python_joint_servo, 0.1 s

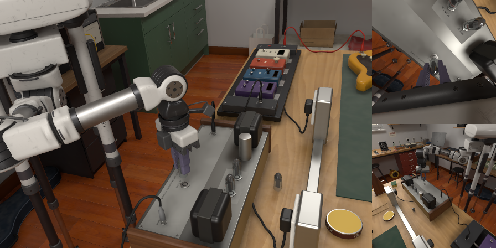R joints 19 101 -79 105 -77 97 -14, 629 275 158, 0 1 -100, 98 21 0, 20. Torso joints 622. Camera 1265 75 683, -81 28 -52, 39 91 -11
arm.servo_j([0.331, 1.759, -1.378, 1.841, -1.338, 1.694, -0.241])
arm.gripper.move(0.020)
torso.move(0.622)

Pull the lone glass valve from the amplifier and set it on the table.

arm.servo_j([0.310, 1.805, -1.331, 1.785, -1.283, 1.746, -0.098])
arm.gripper.move(0.000)
